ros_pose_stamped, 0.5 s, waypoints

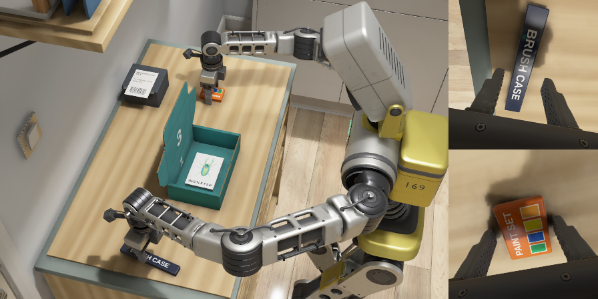R 561 -310 26, 0 0 -100, 2 -100 0, 72. L 549 319 70, 0 -1 -100, -17 -99 1, 48. Base. Camera 146 1031 1452, 17 -61 -78, -96 -27 0
right_pose: {position: {x: 0.5608, y: -0.3100, z: 0.0259}, orientation: {x: 1.000, y: 0.011, z: 0.001, w: 0.001}}
right_gripper: {position: 0.0722}
left_pose: {position: {x: 0.5492, y: 0.3191, z: 0.0699}, orientation: {x: 0.996, y: -0.086, z: 0.002, w: 0.003}}
left_gripper: {position: 0.0481}
base: {forward: 0.0000, left: 0.0000, turn_left: 0.000}

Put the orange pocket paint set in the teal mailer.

right_pose: {position: {x: 0.5603, y: -0.3105, z: 0.0233}, orientation: {x: 1.000, y: 0.010, z: 0.002, w: 0.001}}
right_gripper: {position: 0.0662}
left_pose: {position: {x: 0.5487, y: 0.3192, z: 0.0699}, orientation: {x: 0.996, y: -0.086, z: 0.002, w: 0.003}}
base: {forward: 0.0001, left: 0.0000, turn_left: 0.000}
